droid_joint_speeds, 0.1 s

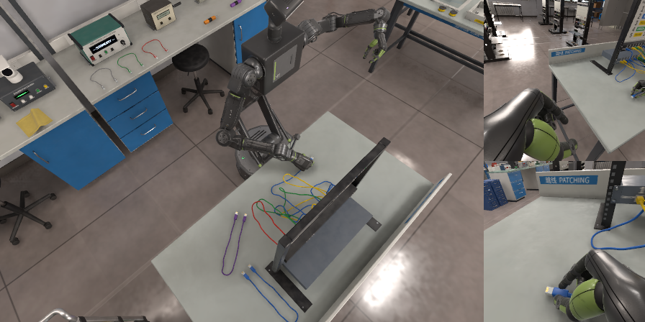R joints 10 41 -29 104 54 -41 37, 455 -138 18, -3 63 -77, 100 4 -1, 2, tips 15 35 124, 16 58 125, 7 45 63, -10 42 56, -22 41 51. L joints -27 65 54 103 114 -86 5, 332 422 284, -11 -63 -77, -99 17 1, 14, tips 15 -26 124, 15 -67 126, 7 -44 74, -10 -40 66, -21 -39 60. Torso joints 449. Base. Camera 797 -855 1322, -40 30 -87, 68 73 -6

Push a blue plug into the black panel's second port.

[0.01, 0.09, 0.20, 0.38, -0.18, -0.29, 0.44, 1.00, 0.000, 0.000, 0.000, 0.000, 0.000, 0.000, 0.000, 0.000, 0.000, 0.000, 0.000, 0.000, 0.000, 0.000, 0.000, 0.00, 0.00, 0.00, 0.00, 0.00, 0.00, 0.00, 0.85, 0.000, 0.000, 0.000, 0.000, 0.000, 0.000, 0.000, 0.000, 0.000, 0.000, 0.000, 0.000, 0.000, 0.000, 0.000, 0.000, 0.000, 0.000, 0.00]
